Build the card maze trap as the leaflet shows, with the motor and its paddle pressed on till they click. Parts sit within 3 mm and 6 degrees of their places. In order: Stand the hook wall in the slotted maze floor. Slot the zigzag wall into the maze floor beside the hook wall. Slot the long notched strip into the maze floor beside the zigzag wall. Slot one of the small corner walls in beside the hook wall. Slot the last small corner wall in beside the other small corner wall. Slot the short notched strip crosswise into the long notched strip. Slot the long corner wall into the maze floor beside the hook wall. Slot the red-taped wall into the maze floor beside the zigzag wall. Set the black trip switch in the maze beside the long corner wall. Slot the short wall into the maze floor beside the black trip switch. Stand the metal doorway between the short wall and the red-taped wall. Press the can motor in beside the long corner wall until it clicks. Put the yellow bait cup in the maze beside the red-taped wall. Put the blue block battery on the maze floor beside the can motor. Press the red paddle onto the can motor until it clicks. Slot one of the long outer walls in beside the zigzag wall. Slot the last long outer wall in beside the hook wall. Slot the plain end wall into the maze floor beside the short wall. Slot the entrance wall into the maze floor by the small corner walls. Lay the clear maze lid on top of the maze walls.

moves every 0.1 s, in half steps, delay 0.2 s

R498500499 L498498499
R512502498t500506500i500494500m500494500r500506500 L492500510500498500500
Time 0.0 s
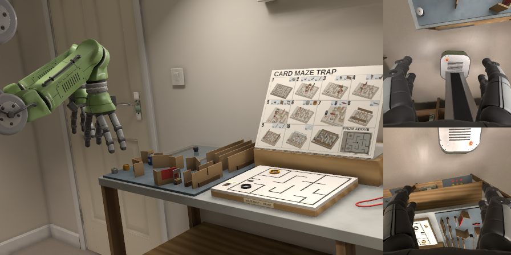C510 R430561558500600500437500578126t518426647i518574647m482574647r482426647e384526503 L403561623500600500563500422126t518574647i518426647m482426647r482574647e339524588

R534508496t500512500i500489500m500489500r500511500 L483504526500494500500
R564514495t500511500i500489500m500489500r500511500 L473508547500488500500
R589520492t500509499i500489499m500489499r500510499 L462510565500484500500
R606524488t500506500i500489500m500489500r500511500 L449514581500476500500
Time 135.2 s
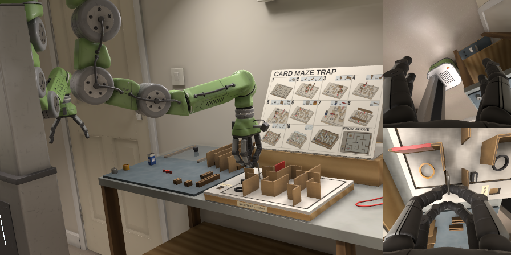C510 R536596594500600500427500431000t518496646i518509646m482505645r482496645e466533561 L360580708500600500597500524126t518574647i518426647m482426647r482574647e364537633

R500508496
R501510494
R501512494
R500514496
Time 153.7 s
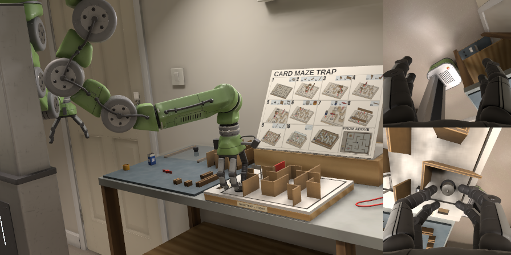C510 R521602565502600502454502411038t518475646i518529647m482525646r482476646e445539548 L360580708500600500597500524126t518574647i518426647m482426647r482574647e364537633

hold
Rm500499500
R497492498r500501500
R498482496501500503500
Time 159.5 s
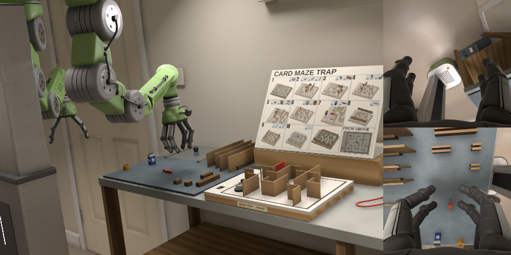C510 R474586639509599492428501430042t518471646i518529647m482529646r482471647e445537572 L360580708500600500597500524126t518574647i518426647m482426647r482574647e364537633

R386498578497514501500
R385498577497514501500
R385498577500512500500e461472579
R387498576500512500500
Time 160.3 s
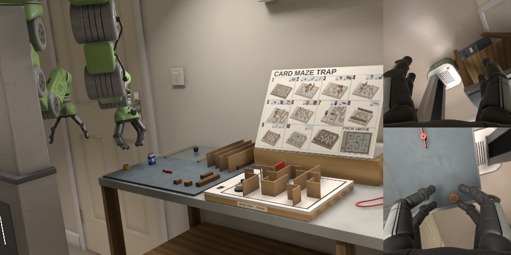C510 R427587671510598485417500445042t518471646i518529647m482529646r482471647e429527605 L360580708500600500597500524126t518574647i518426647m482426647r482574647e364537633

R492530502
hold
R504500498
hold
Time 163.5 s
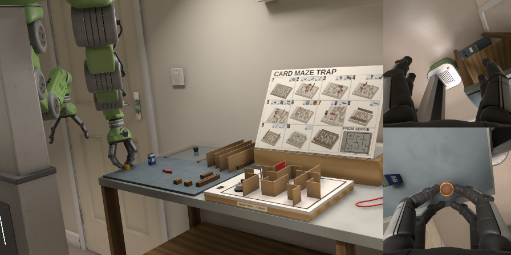C510 R421607676509599486416500446020t518482647i518519647m482508644r482493644e427531609 L360580708500600500597500524126t518574647i518426647m482426647r482574647e364538633

Rt500517493i500476490r500510495
Rt500516494m500491496r500509496
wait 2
R499484497
R499464497
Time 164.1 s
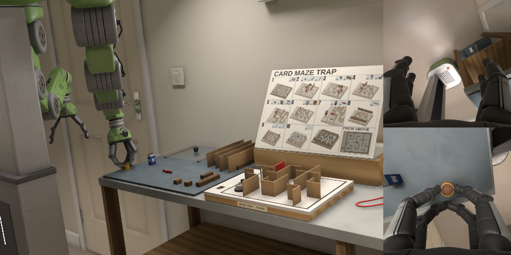C510 R421607676509599486416500446020t518483647i518519647m482506643r482495643e427531609 L360580708500600500597500524126t518574647i518426647m482426647r482574647e364538633

R501438498
R507420492498502499500
R533418479498504499500
R562432460498506499500
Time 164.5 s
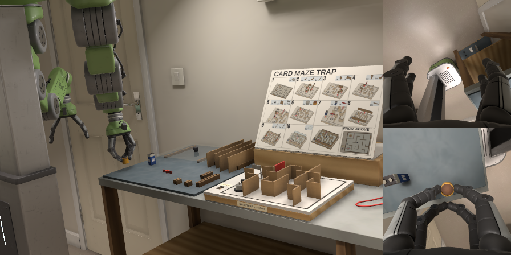C510 R421596675509599486416500447020t518483647i518519647m482506643r482495643e428530608 L360580708500600500597500524126t518574647i518426647m482426647r482574647e364538633

R591460442498508499500
R610484432498510499500
R618498427497512501500
R618500427497512501500
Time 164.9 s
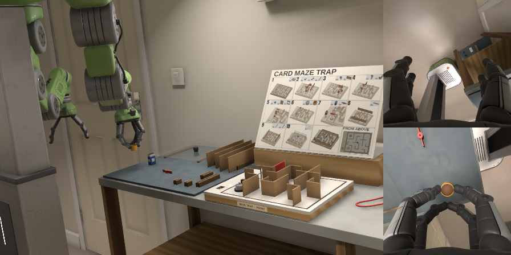C510 R438586665508599486413501451020t518483647i518519647m482506643r482495643e436533597 L360580708500600500597500524126t518574647i518426647m482426647r482574647e364538633

R615500428497512498500
R615500428497514498500
R617500429498516499500
R618502427498516499500
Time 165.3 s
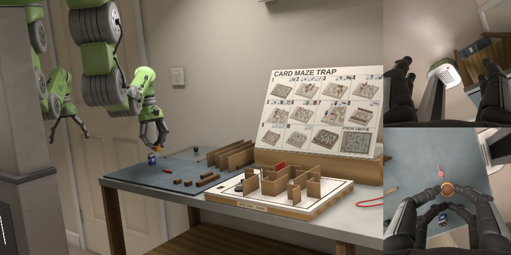C510 R465586649506599485408499461020t518483647i518519647m482506643r482495643e445536584 L360580708500600500597500524126t518574647i518426647m482426647r482574647e364538633

R618500427497516498500
R618500427497516498500
R618500427498516499500
R616502426499516497500
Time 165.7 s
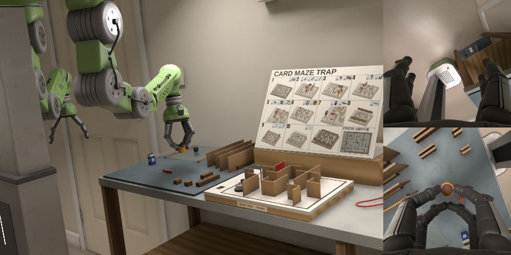C510 R486586636504599484404499470020t518483647i518519647m482506643r482495643e452536577 L360580708500600500597500524126t518574647i518426647m482426647r482574647e364538633

R618500427499516497500
R618500427498516499500e544490491
R616500426498514499500e550488494
R616500426499514497500e554488494
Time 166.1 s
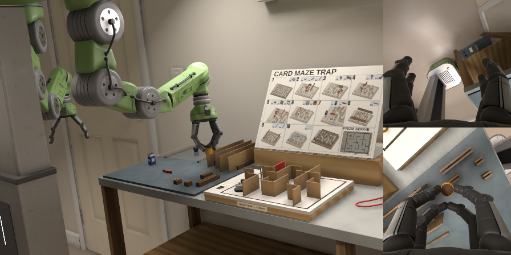C510 R511586621502599483402499482020t518483647i518519647m482506643r482495643e460535573 L360580708500600500597500524126t518574647i518426647m482426647r482574647e364538633

R617500429499512497500
R617500429499512497500
R615504428499510497500
R606514432499510497500
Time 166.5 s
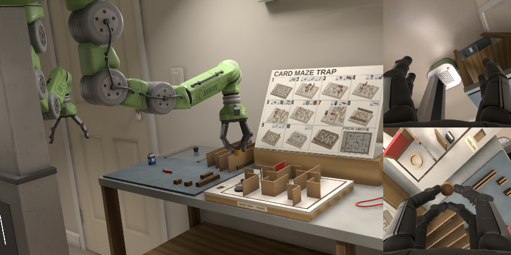C510 R535587607501599483400499491020t518483647i518519647m482506643r482495643e472533572 L360580708500600500597500524126t518574647i518426647m482426647r482574647e364538633

R573538452
R538558473
R513556489
R503538495
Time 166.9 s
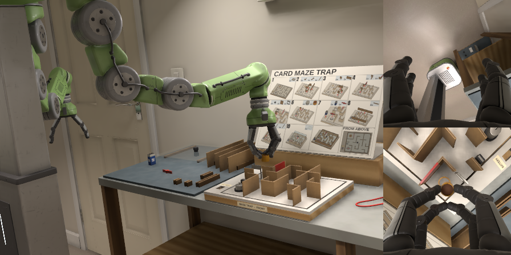C510 R551594597500598482400499495020t518483647i518519647m482506643r482495643e483532571 L360580708500600500597500524126t518574647i518426647m482426647r482574647e364538633

R499520497
hold
R498500499t501517493i500476491
hold
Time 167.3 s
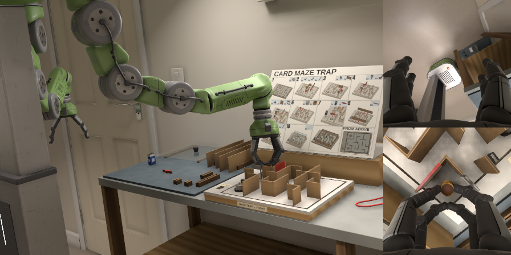C510 R551600597501598482400500495020t518483647i518519647m482506643r482495643e483534571 L360580708500600500597500524126t518574647i518426647m482426647r482574647e364538633

hold
hold
hold
hold
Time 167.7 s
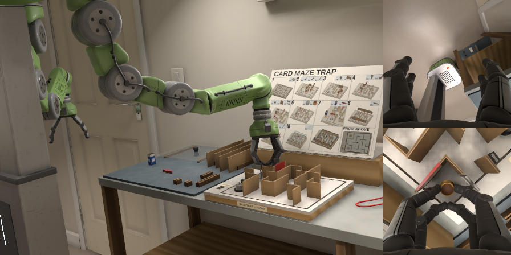C510 R551600597501598482400500495020t519483647i518519647m482506643r482495643e483535571 L360580708500600500597500524126t518574647i518426647m482426647r482574647e364538633

R497498498
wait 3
R500500500
R499502502
R499504502497500501500
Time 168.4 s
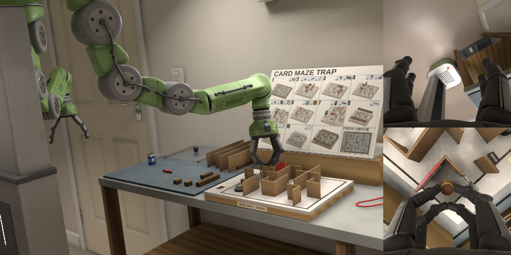C510 R551600597501598482400500495020t519483647i518519647m482506643r482495643e483535571 L360580708500600500597500524126t518574647i518426647m482426647r482574647e364538633

R500506500
R500504500
R498504499
R498504499
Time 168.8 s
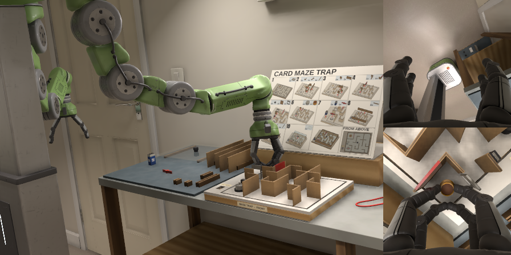C510 R551601597500598481400500495020t519483647i518519647m482506643r482495643e483534572 L360580708500600500597500524126t518574647i518426647m482426647r482574647e364538633

R498506499
R498504499
R498504499
hold
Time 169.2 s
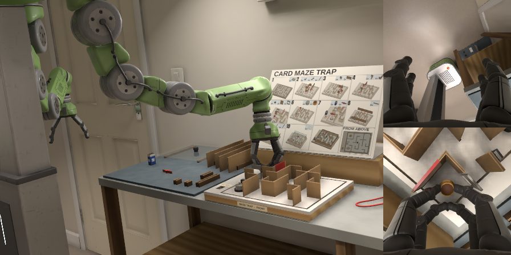C510 R551602597501598481400500495020t519483647i518519647m482506643r482495643e483535572 L360580708500600500597500524126t518574647i518426647m482426647r482574647e364538633

hold
R499502497t499517493i501476491
Ri501476491
Ri501476491
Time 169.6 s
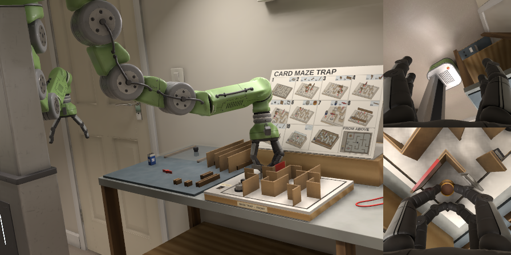C510 R551603597501598481400500495020t519483647i518519647m482506643r482495643e483535572 L360580708500600500597500524126t518574647i518426647m482426647r482574647e364538633

Rt500516493i501476491
Ri501476491
Rt500508497i501488496m500495498r500505498
Rt499500500i500499500m500499500r500501500
Rt500499500i500501500m500501500r500499500
Rt500498500i500501500m500502500r500498500
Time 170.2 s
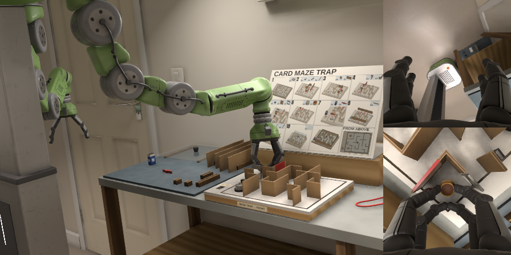C510 R551603597501598481400500495022t518482647i518520648m482507643r482494643e484535572 L360580708500600500597500524126t518574647i518426647m482426647r482574647e364538633

Rt500498500i500502500m500502500r500498500
Rt500498500i500502500m500503500r500497500
R498498499t500493500i500507499m500512502r500487502
Rt500493500m500516503r500483503
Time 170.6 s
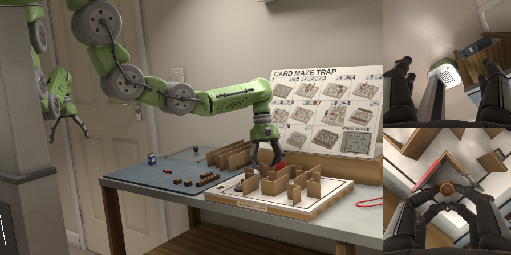C510 R551603597501598481400500495026t518480647i518522648m482509643r482492643e483535572 L360580708500600500597500524126t518574647i518426647m482426647r482574647e364538633

Rm500514502r500485502
Rm500509502r500490502
Rm500505501r500495501
hold
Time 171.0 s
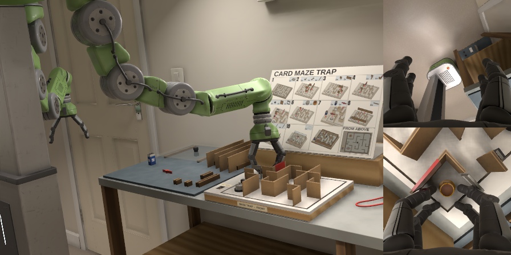C510 R551603597501598481400500495039t518473647i518528647m482526646r482475646e483535572 L360580708500600500597500524126t518574647i518426647m482426647r482574647e364538633

Rr500497500
Rm500501500
R498484499r500497500
R498460499
R490434506501502498500r500499500
R472420521500506500500r500501500
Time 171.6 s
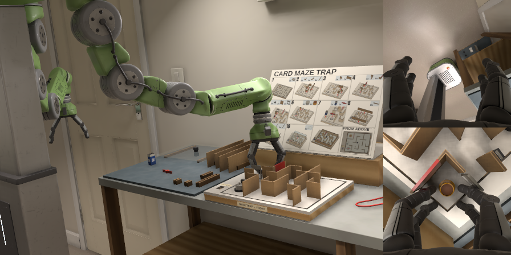C510 R551601597501598481400500495039t518473647i518528647m482527646r482472646e483534572 L360580708500600500597500524126t518574647i518426647m482426647r482574647e364538633

R446432545502510501500
R419462569503514502500
R401488584503518502500
R396496588503520502500
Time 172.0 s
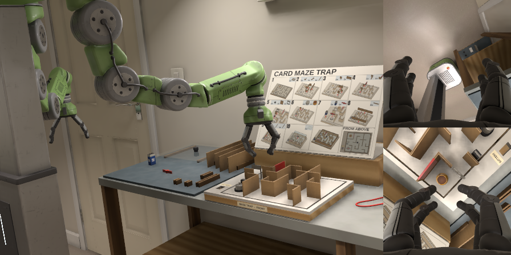C510 R541586606500599483400501502039t518473647i518528647m482527646r482473646e477532574 L360580708500600500597500524126t518574647i518426647m482426647r482574647e364538633

R398498589504522500500
R396500588506526501500
R395502587506528501500
R395500587507528500500
